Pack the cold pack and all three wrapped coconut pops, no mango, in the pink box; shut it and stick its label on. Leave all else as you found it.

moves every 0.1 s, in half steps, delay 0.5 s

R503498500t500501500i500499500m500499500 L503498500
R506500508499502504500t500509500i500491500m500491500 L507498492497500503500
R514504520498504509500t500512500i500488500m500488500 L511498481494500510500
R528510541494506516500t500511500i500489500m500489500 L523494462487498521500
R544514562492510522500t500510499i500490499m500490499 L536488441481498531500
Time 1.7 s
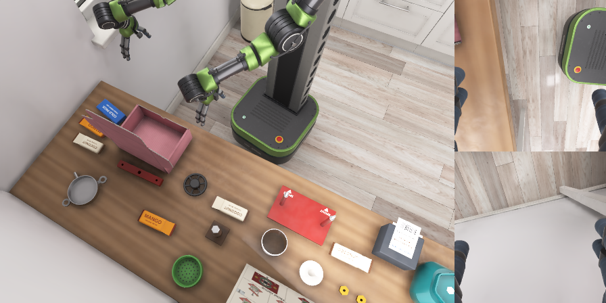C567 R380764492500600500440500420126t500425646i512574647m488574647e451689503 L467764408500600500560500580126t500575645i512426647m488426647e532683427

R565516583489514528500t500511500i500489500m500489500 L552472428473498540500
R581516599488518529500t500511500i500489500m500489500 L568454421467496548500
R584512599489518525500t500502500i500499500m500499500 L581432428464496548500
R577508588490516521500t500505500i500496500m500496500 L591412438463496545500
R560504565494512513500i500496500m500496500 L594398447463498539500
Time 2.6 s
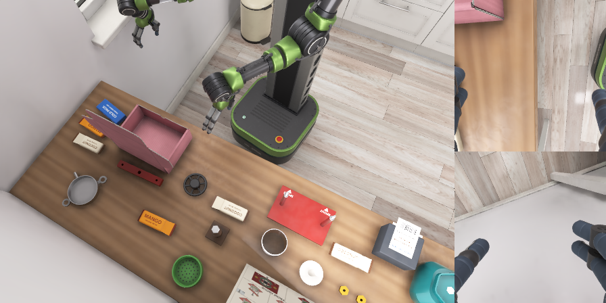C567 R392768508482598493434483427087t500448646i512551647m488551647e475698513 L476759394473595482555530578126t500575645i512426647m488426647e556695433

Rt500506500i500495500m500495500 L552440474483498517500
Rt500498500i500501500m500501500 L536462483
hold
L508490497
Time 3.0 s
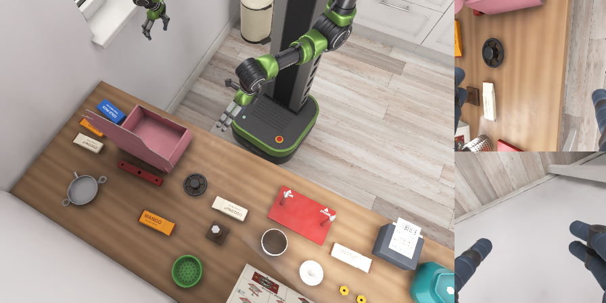C567 R399769516476597492431477431081t500451646i512548647m488548647e486700515 L490742385455582466545554571126t500575645i512426647m488426647e575700443

hold
hold
hold
hold
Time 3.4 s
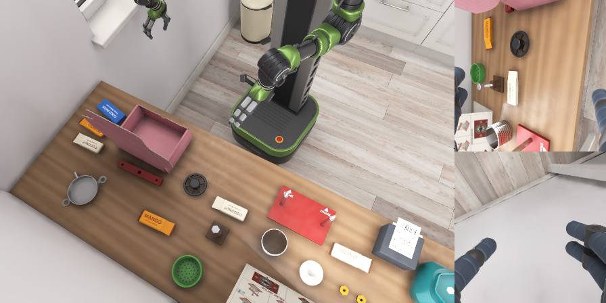C567 R400769517475597492431476432072t500455646i512545647m488545647e487700515 L499731380447573458538565565126t500575645i512426647m488426647e582700449

hold
R504498501 L504498501
R504496501
hold
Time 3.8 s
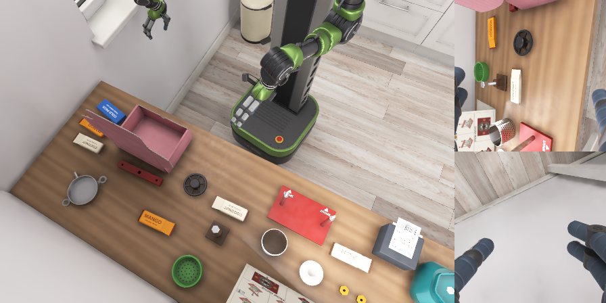C567 R400769517475597492431477432077t500453646i512547647m488547647e487700515 L499730379447573457538566565126t500575645i512426647m488426647e583700450

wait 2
R503498500500498500500 L504500501t500499500i500501500m500501500
R507492492502490501500 L514506499502500501500t500491500i500509500m500509500
R510484482504476501500 L531514495t500488500i500512500m500512500
R517470462510454501500 L557526489504498501500t500489500i500511500m500511500
R526458443514434502500 L581540483506498500500t500489500i500511500m500511500
R534444424520412501500 L606552475508498499500t500489500i500511500m500511500
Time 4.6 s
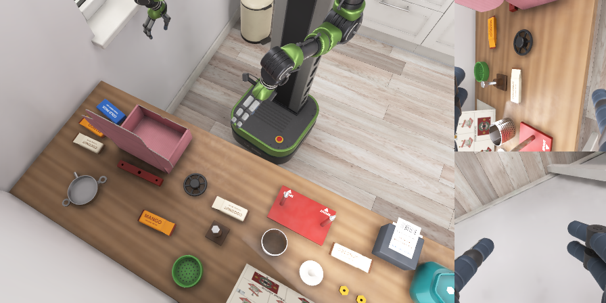C567 R400768517475597492431477432077t500453646i512547647m488547647e487700515 L500730379447573457538566565126t500575645i512426647m488426647e583700450

R539436412521398503500 L623562471508498499500t500489500i500511500m500511500
R543430405524388503500 L635566469510498498500t500489500i500511500m500511500
R544428403524384503500 L637568470510496498500t500489500i500511500m500511500
R543426402524382503500 L631566471510496498500t500498500i500502500m500502500
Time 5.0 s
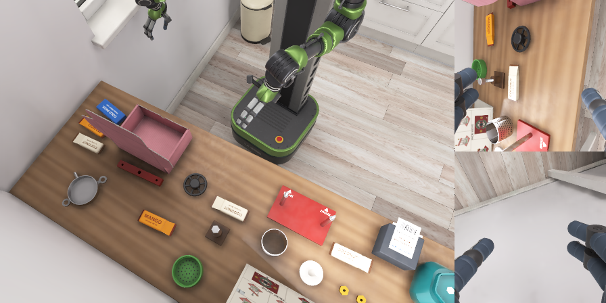C567 R401766514476597491442479422077t500453646i512547647m488547647e489700515 L504733378446573458537565566107t500563646i512439647m488439647e584700451

R543426402523382501500 L620560475508496499500t500499500i500502500m500502500
R543428402524382500500 L599550477507498498500t500498500i500501500m500501500
R544428400526382501500 L577536485t500493499i500505499m500505499
R544428400526382501500 L548522491t500500499i500501500m500501500
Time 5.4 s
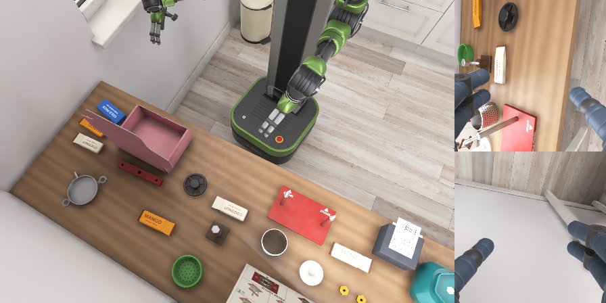C567 R407756500480598491492489401077t500453646i512547647m488547647e497700516 L523742373447575461537562569080t500549646i512452647m488452647e587700458

R544428400524382503500 L527512497501498498500t500496500i500505500m500505500
R544428403523382501500 Lt500501500i500501500m500501500
R544428403523382501500
R544426403523382501500 Lt500501500i500499500m500499500
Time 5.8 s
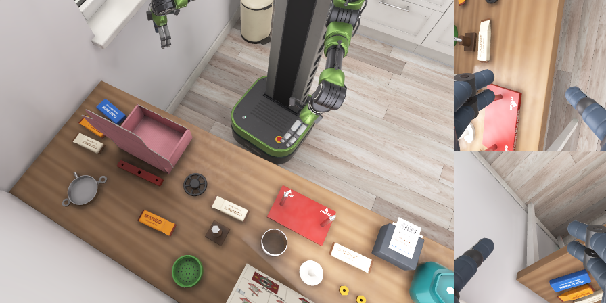C567 R414745484485599493553502415077t500453646i512547647m488547647e502700521 L541752369448577464536559573073t500545646i512456647m488456647e585700460

R543428402523384501500
R540432408523392501500
R537440418520402501500
R528452437516422500500
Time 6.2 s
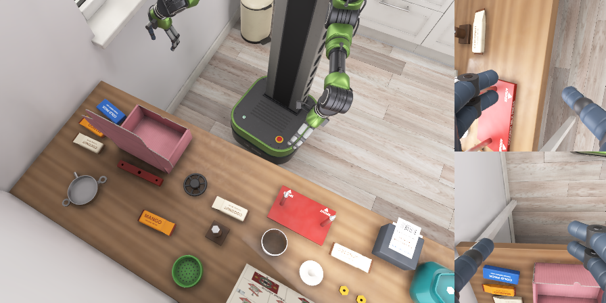C567 R420734468487599498593511465077t500453646i512547647m488547647e502700524 L546754368448578464536558573066t500543645i512459647m488459647e584700460

R521464455510444501500
R514478475506466500500
hold
hold
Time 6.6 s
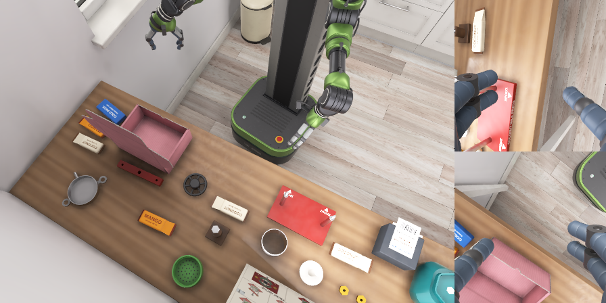C567 R427723453486599503596512527077t500453646i512547647m488547647e499700522 L546754368449578464536558574067t500543645i512458647m488458647e584700460

hold
hold
hold
hold
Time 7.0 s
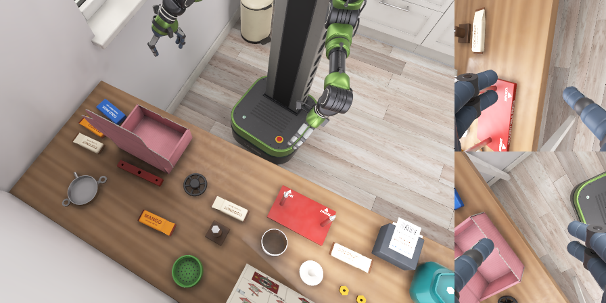C567 R430717445484599505583510555077t500453646i512547647m488547647e496700518 L546754368449578464536558574067t500543645i512458647m488458647e584700460

R500500503
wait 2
R500500503 B501502500
B504508502
B509516504
B514525507
B519534508
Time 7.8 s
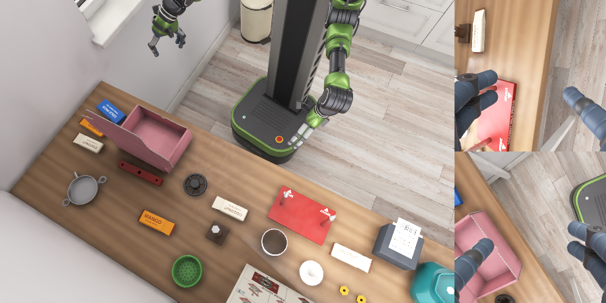C567 R430717445485599505582510556077t500453646i512547647m488547647e496700518 L546754368449578464536558574067t500543645i512458647m488458647e584700460

B523542510
B527549512
B530554514
B532558514
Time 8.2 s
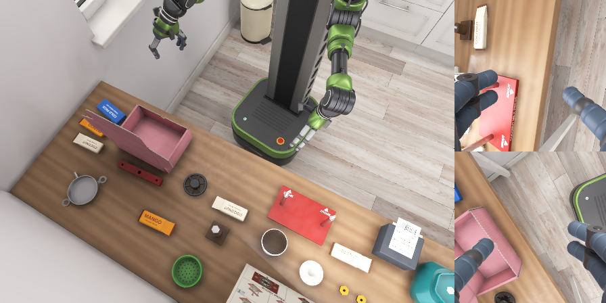C567 R431717441485599504582510557077t500453646i512547647m488547647e497700515 L548753365449578463535558573067t500543645i512458647m488458647e586700457

B534561515
B535563516
B535564516
B535564516
